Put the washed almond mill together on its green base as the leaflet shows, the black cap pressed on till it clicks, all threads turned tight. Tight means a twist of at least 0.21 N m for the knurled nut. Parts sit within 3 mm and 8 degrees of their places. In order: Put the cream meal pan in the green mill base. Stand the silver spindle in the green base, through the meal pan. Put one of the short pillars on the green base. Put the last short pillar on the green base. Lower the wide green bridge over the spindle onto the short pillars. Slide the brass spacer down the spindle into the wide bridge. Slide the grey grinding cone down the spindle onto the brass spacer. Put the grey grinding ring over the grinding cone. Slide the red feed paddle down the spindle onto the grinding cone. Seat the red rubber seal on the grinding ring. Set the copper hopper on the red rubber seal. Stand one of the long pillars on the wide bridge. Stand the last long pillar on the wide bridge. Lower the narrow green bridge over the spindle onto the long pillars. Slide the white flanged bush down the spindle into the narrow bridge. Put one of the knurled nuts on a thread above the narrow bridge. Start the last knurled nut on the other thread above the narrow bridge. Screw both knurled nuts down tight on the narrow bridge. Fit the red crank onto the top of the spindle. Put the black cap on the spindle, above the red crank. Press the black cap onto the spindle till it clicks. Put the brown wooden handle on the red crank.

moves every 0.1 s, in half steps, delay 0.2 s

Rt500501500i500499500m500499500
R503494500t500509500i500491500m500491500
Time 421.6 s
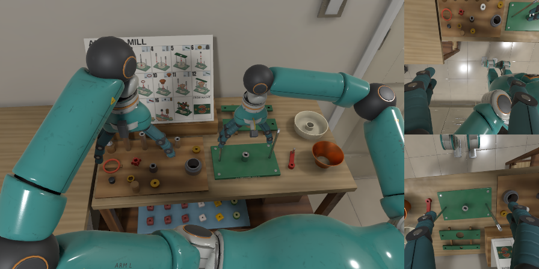C550 R537676389500600500400500496126t500425646i512574647m488574647e610629383 L468630343500600500600500505126t500575645i512426647m488426647e442604280

R507482502t500512500i500488500m500488500
R521472508500498500500t500511500i500489500m500489500
R541468514500496500500t500508499i500490499m500490499
R565470519500494500500t500507500i500489500m500489500
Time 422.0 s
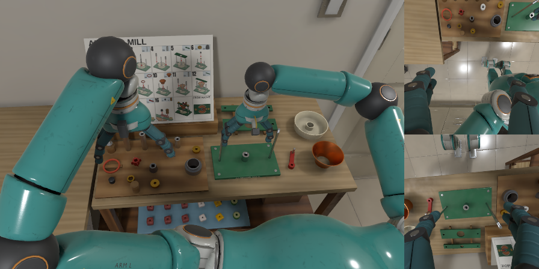C550 R538673390500600500400500495112t500435646i512564647m488564647e610628383 L468630343500600500600500505126t500575645i512426647m488426647e442604280

R583474524500492500500t500506500i500489500m500489500
R594482530500490500500t500506500i500488500m500488500e582498491
R598488531500490500500t500507500i500489500m500489500e584500487
R601492531499488499500t500508500i500489500m500489500e587494479
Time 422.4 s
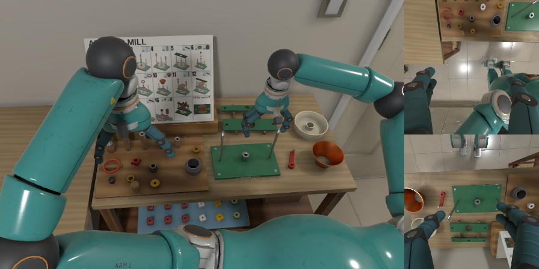C550 R553667394500600500400500490091t500443646i512551647m488551647e622627383 L468630343500600500600500505126t500575645i512426647m488426647e442604280

R600494530499486499500t500508500i500489500m500489500e581490473
R598498531500486500500t500508500i500495500m500495500e579502473
R601504531501486499500t500509500i500495500m500495500e577512471
R598506531501488499500t500509500e569514471
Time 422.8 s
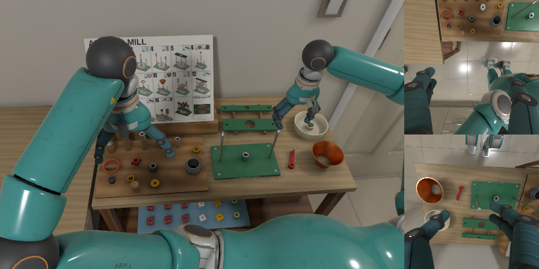C550 R574666401500600500402500481070t500452646i512539647m488539647e640625378 L468630343500600500600500505126t500575645i512426647m488426647e442604280

R598508531500488500500t500499500e563516471
R597510530500488500500t500504499i500494499m500494499e559516469
R600514530500488497500t500504500i500499500m500499500e555514468
R597520530500488497500t500509499i500495499m500495499
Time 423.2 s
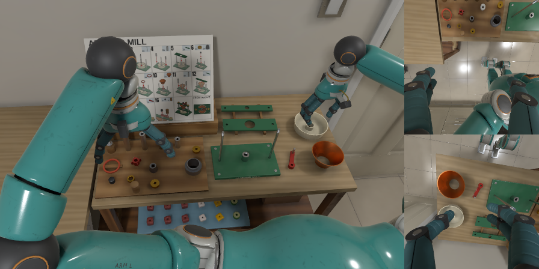C550 R596667408499600500404499471060t500458646i512536647m488536647e656629372 L468630343500600500600500505126t500575645i512426647m488426647e442604280

R594526530500490500500t500516497i500490498m500490498
R581534525500492500500t500501500i500502500m500502500
R563538520501494499500
R539538513
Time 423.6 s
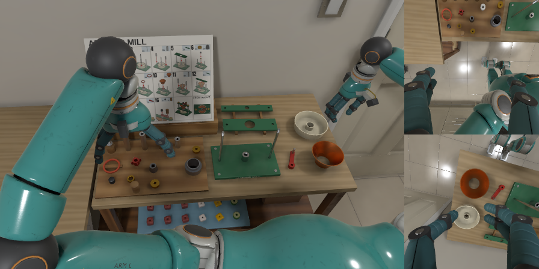C550 R617672414500600500407499464041t500470644i512528645m488528645e668632365 L468630343500600500600500505126t500575645i512426647m488426647e442604280

R518532508
R504520502
R500508500500500500500
hold
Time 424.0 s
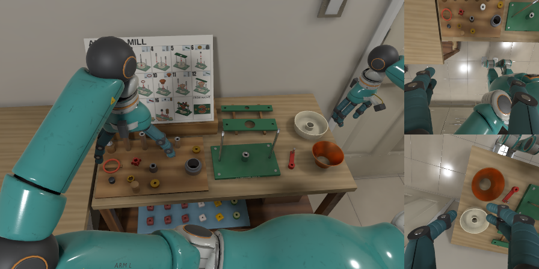C550 R624679417500600500408500462053t500464645i512535646m488535646e672636362 L468630343500600500600500505126t500575645i512426647m488426647e442604280

hold
B501501500
B510505503
B524512507
B536519511
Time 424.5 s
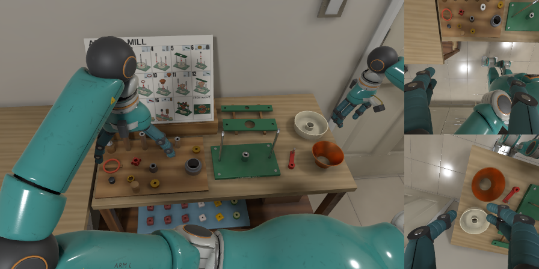C550 R624680417500600500408500462054t500464645i512535646m488535646e672636362 L468630343500600500600500505126t500575645i512426647m488426647e442603280

B541522512
R497502503 B538520511
B527514508
B511506504
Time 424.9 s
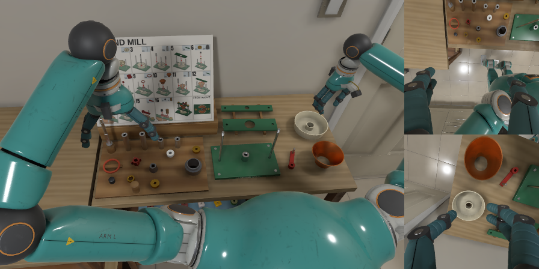C550 R610680434500600500409500459054t500464645i512535646m488535646e663636378 L456630356500600500600500508126t500575645i512426647m488426647e434604290

hold
hold
hold
hold
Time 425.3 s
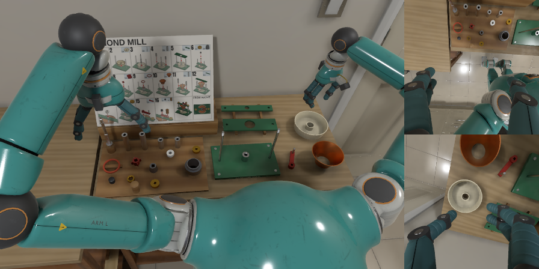C550 R606680439500600500409500458054t500464645i512535646m488535646e657636387 L453630358500600500600500510126t500575645i512426647m488426647e430603295

hold
hold
hold
L499500501
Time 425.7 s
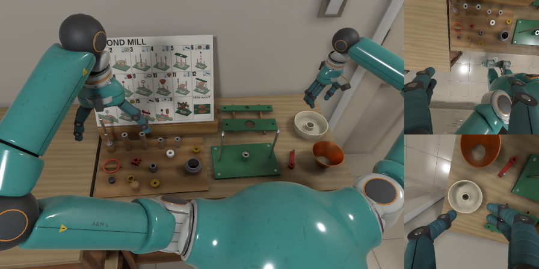C550 R606680439500600500409500458054t500464645i512535646m488535646e657636386 L453630359500600500600500509126t500575645i512426647m488426647e430603295

L491504505501502499500
L480508511503504497500
L467514517506506495500e480520502
L457520524507508493500
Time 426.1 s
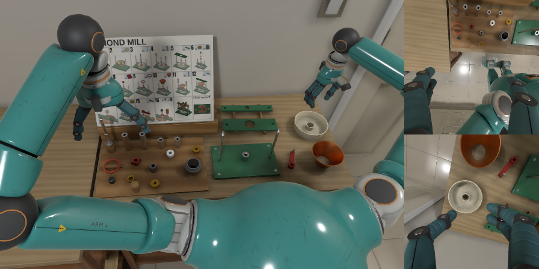C550 R606680439500600500409500458054t500464645i512535646m488535646e657636386 L452630359501600501600499508126t500575645i512426647m488426647e430604295

L447528531509512495500
L441536539509516495500
L439546549509518495500e460548527
L440554556509522497500e459550536
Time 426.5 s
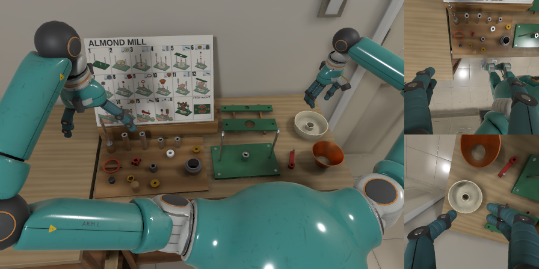C550 R606680439500600500409500458054t500464645i512535646m488535646e657636386 L442635365506600506600494501126t500575645i512426647m488426647e424610297

L446560562507524502500e462548541
L454564565506528503500e467546550
L463564568503530506500e473542556
L471562568503532509500e478538559
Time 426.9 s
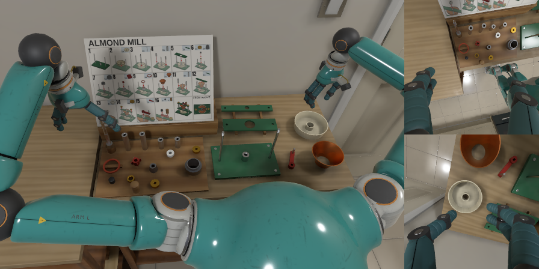C550 R606680439500600500409500458054t500464645i512535646m488535646e657636386 L430647378509599510598493483126t500575645i512426647m488426647e415621304

L481556567502530511500e486528558
L488550563502530514500e491522555
L493540554501528516500
L496534545500524514500
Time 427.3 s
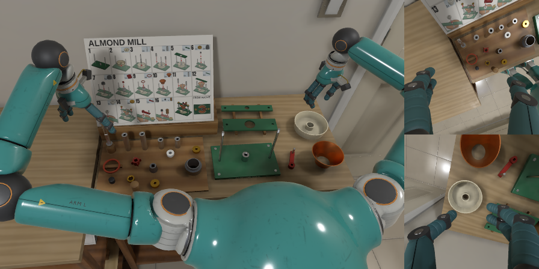C550 R606680439500600500409500458054t500464645i512535646m488535646e657637386 L424660392505599510592499461126t500575645i512426647m488426647e410629317

L498524535500518511500
L499516525500514508500
L501508516
hold
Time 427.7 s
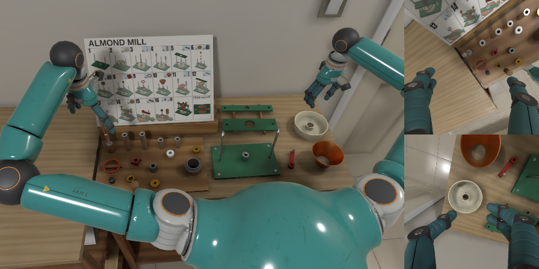C550 R606680439500600500409500458054t500464645i512535646m488535646e657637386 L423667402497600509583507445126t500575645i512426647m488426647e409632326

hold
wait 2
R501492501 L500492506t500496500i500504500m500504500
R503488503 L500486514500502500500t500488500i500512500m500512500
R507498507 L496488528t500488500i500512500m500512500
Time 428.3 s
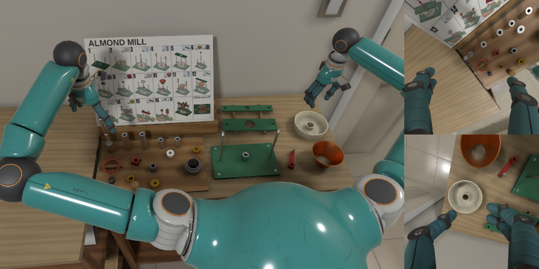C550 R606680439500600500409500458054t500464645i512535646m488535646e657637386 L423668403496600509582508444126t500575645i512426647m488426647e409633328

R510518510 L496498537t500490500i500511500m500511500
R512540513 L499510528t500493500i500511500m500511500
R514556515 L498516513t500494500i500511500m500511500
R515570513 L500512503t500494500i500511500m500511500
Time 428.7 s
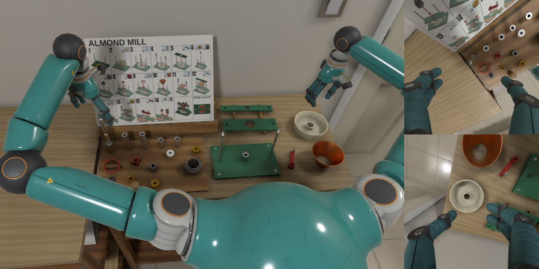C550 R608680440500600500409500458054t500464645i512535646m488535646e657637386 L422666408497600509582508443107t500563646i512439647m488439647e410634334

R512578513 L500504500t500494500i500511500m500511500
R508574509 Lt500493500i500511500m500511500
R504564504 Lt500492500i500511500m500511500
R501546501e503510500 Lt500491500i500512500m500512500
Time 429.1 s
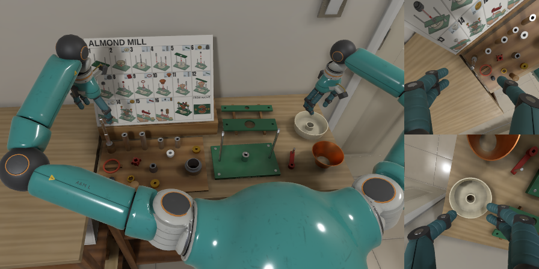C550 R611694443500600500409500458054t500464645i512535646m488535646e659642387 L422668410497600509582508443087t500555646i512451647m488451647e410635335

R500528500 Lt500491500i500512500m500512500
R500512500 Lt500491500i500512500m500512500
Lt500492500i500512500m500512500
Lt500489500i500506500m500506500
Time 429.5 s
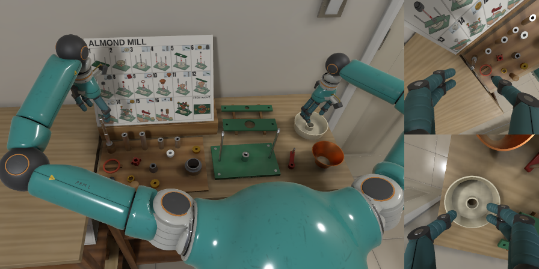C550 R611705444500600500409500458054t500464645i512535646m488535646e659646387 L422668410497600509582508443064t500546646i512465647m488465647e410635335

R499500499 Lt500488500i500506500m500506500
Lt500488500
R500500500 Lt500497499i500504499m500504499
Lt500491497i500508498m500508498
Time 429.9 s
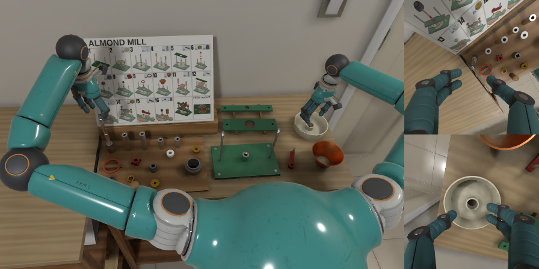C550 R611705444500600500409500458054t500464645i512535646m488535646e659646387 L422668410497600509582508443042t500534646i512475647m488475647e410635335

R500506500 Lt500496499i500502499m500502499
R501518499 Lt500489497i500506498m500506498
R501534499 Lt500499501i500496501m500496501
R501546499
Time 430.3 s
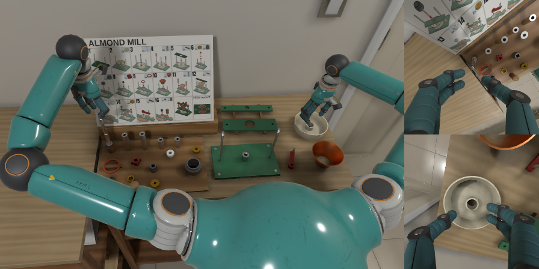C550 R611706444500600500409500458054t500464645i512535646m488535646e659646387 L422668410497600509582508443027t500525644i512481646m488481646e410635335

R501548499
R500536500
R500520500
R501508501
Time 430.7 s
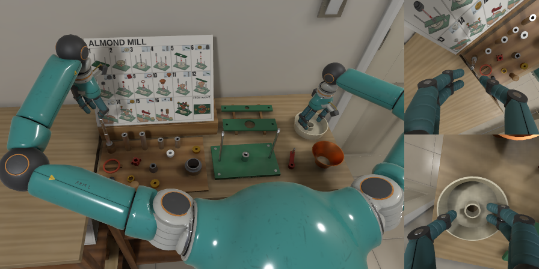C550 R612715443500600500409500458054t500464645i512535646m488535646e660649387 L422668410497600509582508443028t500523645i512478646m488478646e410635335

hold
R500500500
Rt500501500i500499500m500499500
Rt500505500i500495500m500495500
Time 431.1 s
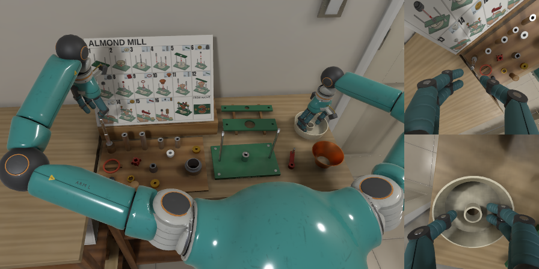C550 R612717443500600500409500458054t500464645i512535646m488535646e659651387 L422668410497600509582508443029t500524645i512477647m488477647e410635335

hold
Rt500505500i500495500m500495500
Rt500505500i500495500m500495500
Rt500505500i500495500m500495500
Rt500505500i500495500m500495500
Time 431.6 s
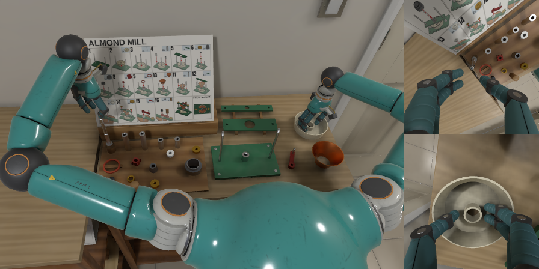C550 R612717443500600500409500458044t500469646i512530647m488530647e660651387 L422668410497600509582508443029t500524645i512477647m488477647e410635335

Rt500505500i500495500m500495500
Rt500505500i500495500m500495500
Rt500505500i500495500m500495500
Rt500505500i500495500m500495500
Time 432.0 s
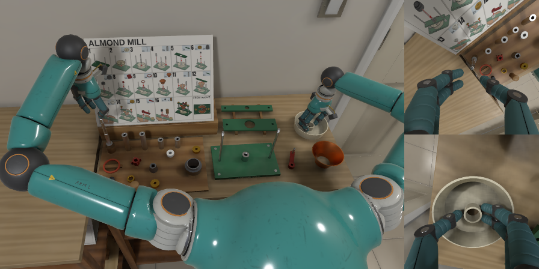C550 R612717443500600500409500458032t500475646i512524646m488524646e660651387 L422668410497600509582508443029t500524645i512477647m488477647e410635335

Rt500501500i500501500m500499500
Rt500506498i500496499m500496499
Rt500512495i500491497m500491497
Rt500517494i500487496m500488496
R500492500t500515494m500488496
R499478501t500515494i500487496m500488496
R494458497
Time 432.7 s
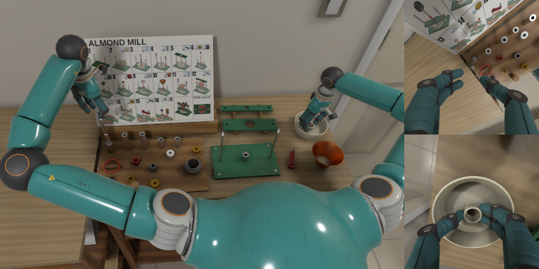C550 R612717443500600500409500458025t500480645i512522646m488521646e660651387 L422668410497600509582508443029t500524645i512477647m488477647e410635335

R486440491
R472424482m500488496e493468504
R457414475e486462505
R447412467
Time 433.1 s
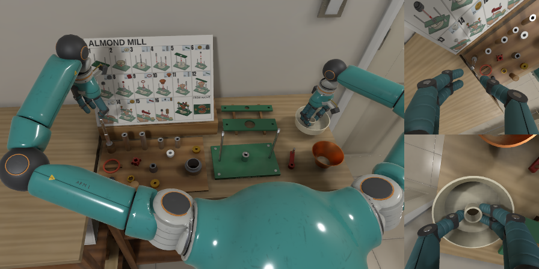C550 R610707442500600500409500458024t500480645i512522646m488521646e659648387 L422668410496600509582508443029t500524645i512477647m488477647e410635335

R439416464
R435422460
R431426458
R429432457
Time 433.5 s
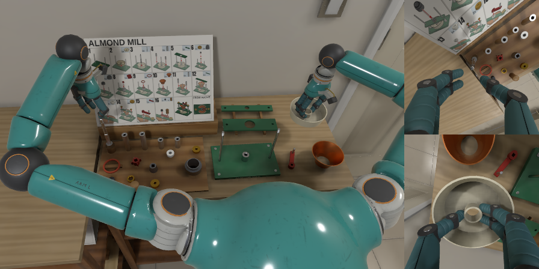C550 R598689435500600500409500458024t500480645i512522646m488521646e656641388 L422668410496600509582508443029t500524645i512477647m488477647e410635335

R425434455e454466524
R422440452e450462523
R419444452
R417452449
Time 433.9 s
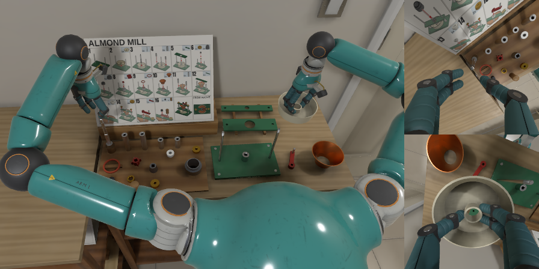C550 R582674425500600501409501458024t500480645i512522646m488521646e648634393 L422668410496600509582508443029t500524645i512477647m488477647e410635335

R412462448
R410478445
R410494445e427482522
R417524449e436492519
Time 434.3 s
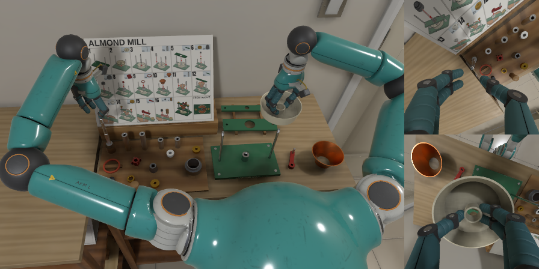C550 R563665414500600501409501458024t500480645i512522646m488521646e635628398 L422668410496600509582508443029t500524645i512477647m488477647e410635335

R431556458e444510520
R450580470e464530520
R471592484e481540518
R487586493
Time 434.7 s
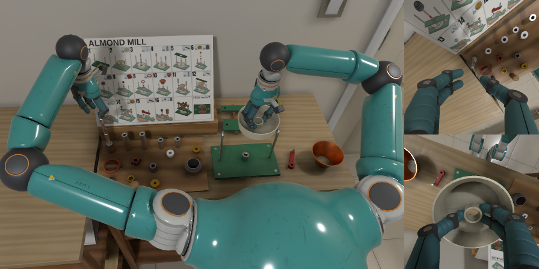C550 R546673404501600500409501458024t500480645i512522646m488521646e620626403 L422668410496600509582508443029t500524645i512477647m488477647e410635335

R497578497
R500572500
R500570500
R500558500
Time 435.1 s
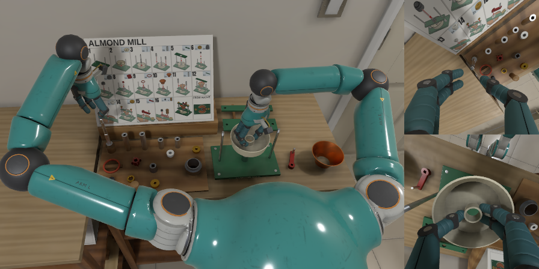C550 R544691402500600500409500458024t500480645i512522646m488521646e618635406 L422668410497600509582508443029t500524645i512477647m488477647e410635335

R500540500
R500522500
R500508500
hold
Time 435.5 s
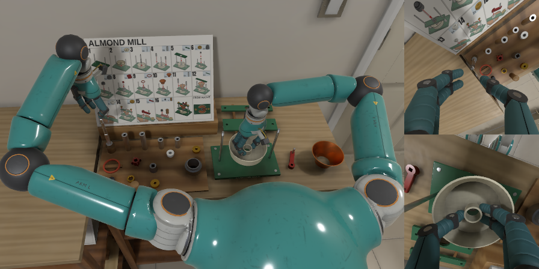C550 R544703402500600500409500458024t500480645i512522646m488521646e618642408 L422668410497600509582508443029t500524645i512477647m488477647e410635335

hold
R500506503499500501500
R500516503497500503500
R500522503e503506500
R500526503
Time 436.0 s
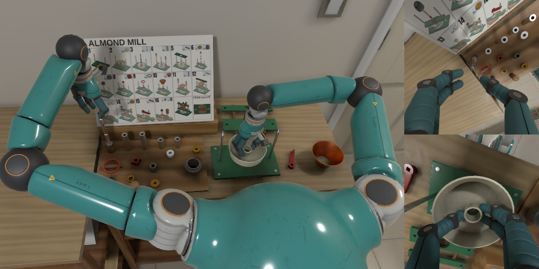C550 R544704403500600500409500458024t500480645i512522646m488521646e618644408 L422668410497600509582508443029t500524645i512477647m488477647e410635335

R500530500
R501534499
R500528500
R500520500
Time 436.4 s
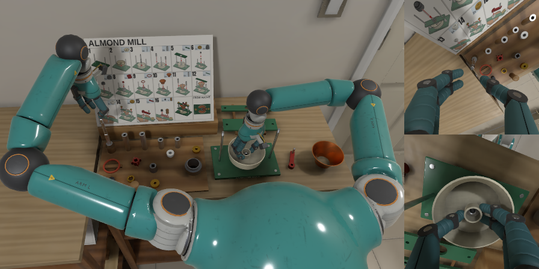C550 R544710403499600499409499458024t500480645i512522646m488521646e618646408 L422668410497600509582508443029t500524645i512477647m488477647e410635335

hold
R500502500
hold
hold
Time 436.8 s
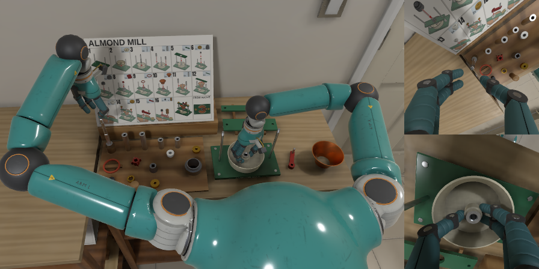C550 R544714403499600499409499458024t500480645i512522646m488521646e618649408 L422668410497600509582508443029t500524645i512477647m488477647e410635335

Rt500511497i500489497m500491498
Rt500504499i500496499m500497499
Rt500499500i500501500m500501500
R500502500t500498500i500502500m500502500
Rt500497500i500503500m500503500
Rt500496500i500504500m500504500
Rt500492500i500507500m500507500
Ri500505500
hold
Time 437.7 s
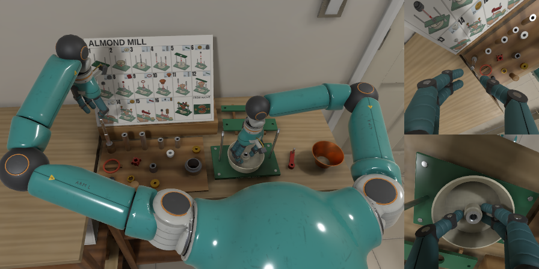C550 R544714403499600499409499458033t500475645i512526647m488525646e618649408 L422668410497600509582508443029t500524645i512477647m488477647e410635335

hold
R500498500 L500502500
R500488500 L501510501
R500474500 L501522504500500503500
R503454503500496500500 L501536504
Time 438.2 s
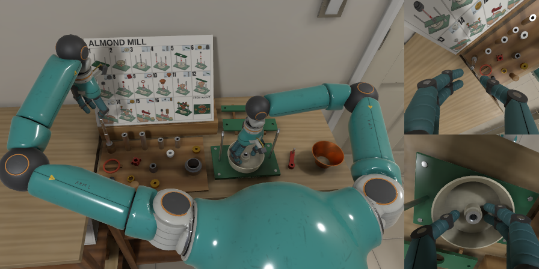C550 R544714403499600499409499458043t500469645i512530647m488530646e618649408 L422668410497600509582508443029t500524645i512477647m488477647e410635335

R510438507501492501500 L500550503
R522424515501486501500 L500556503
R535416522503482500500 L499558501
R548418534503478500500e543458479 L500558500
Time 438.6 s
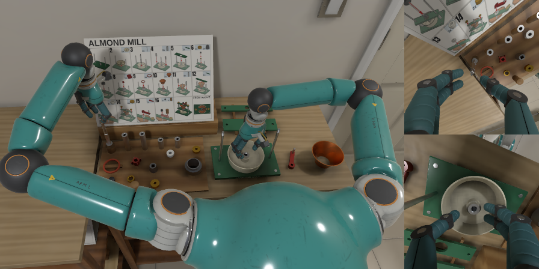C550 R544705404499600499411498455043t500469645i512530647m488530646e620644407 L422676411495599509582509443029t500524645i512477647m488477647e410636334

R560424540503474500500e553464475 L500556500
R568436546501470501500e557480473 L500542500
R573446552503468503500e560488471 L500526500
R579458555504468502500e557496471 L500516500
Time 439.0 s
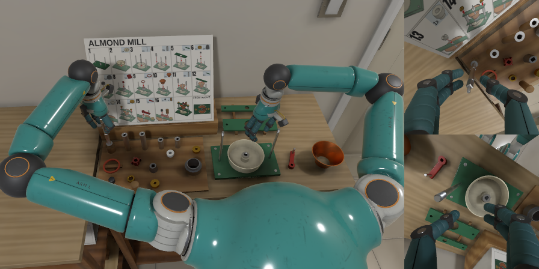C550 R554687410498600501419499441043t500469645i512530647m488530646e630636403 L422688411495599509582509443029t500524645i512477647m488477647e409637333

R582462558504466502500e558496468
R583474559504464502500
R583484559504466502500
R586496559503466503500
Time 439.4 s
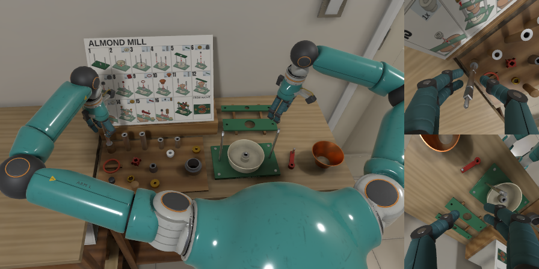C550 R571677422495600502436499423043t500469645i512530647m488530646e643635397 L422692411496599509582509443029t500524645i512477647m488477647e409637332

R587504561503466503500
R583520559503468503500
R580534556503472503500e527518482
R568552549503474503500e523516484
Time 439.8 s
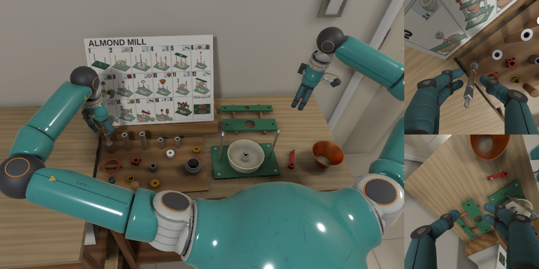C550 R589676435492600503457499410043t500469645i512530647m488530646e652637391 L422692411496599509582509443029t500524645i512477647m488477647e409637332

R555568538503478500500
R537574525503482500500
R519564515501488501500
R508550506500494500500
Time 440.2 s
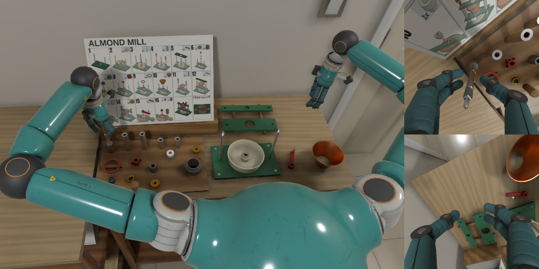C550 R605687446489599502476499403044t500469645i512530647m488530646e657642388 L422692411496599509582509443029t500524645i512477647m488477647e409637332

R501534501
R500516500
R500504500
R500500500
